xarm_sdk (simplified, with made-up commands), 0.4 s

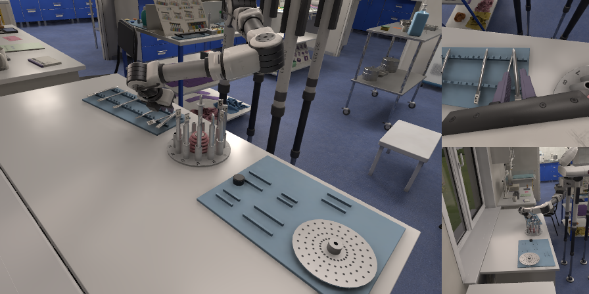R 554 -28 73, -64 -28 -72, -41 91 1, 19. Base. Camera 1138 751 529, -64 -56 -53, -69 72 7
arm.set_servo_cartesian([553.5, -28.2, 73.4, 179.4, -43.9, -155.6])
arm.set_gripper_position(146)
base.move(0.0, 0.0, 0.0)

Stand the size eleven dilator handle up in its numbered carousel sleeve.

arm.set_servo_cartesian([547.5, -33.7, 60.7, 179.4, -52.2, -160.7])
